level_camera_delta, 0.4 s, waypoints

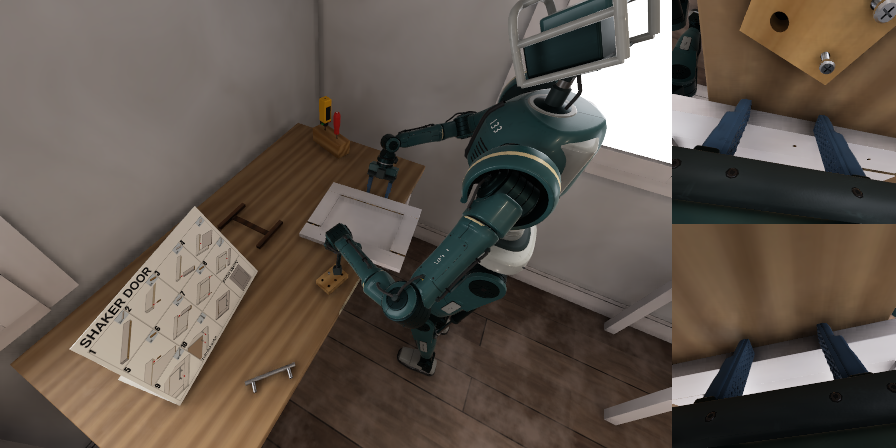R 189 902 953, -16 92 -37, 92 0 -40, 67. L 54 901 646, 15 92 37, -92 -1 40, 67. Base. Camera 1719, 2 75 66, 100 -2 0

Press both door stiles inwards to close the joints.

R491499478498500501500 L508499517503500499500
